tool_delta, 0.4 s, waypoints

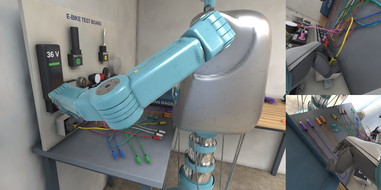R 52 339 1090, -9 94 33, -15 31 -94, 12, tips 17 28 106, 18 66 108, 6 43 74. L -289 365 635, -36 93 8, -22 0 -97, 0, tips 19 -38 105, 19 -58 108, 7 -45 62. Base. Camera 429, 1 30 95, 100 -4 0

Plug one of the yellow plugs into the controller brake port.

R499501500500500500501t500500500i500500500m500500501 L504500499500499499501t502480488i504521485m500500501 B500500500
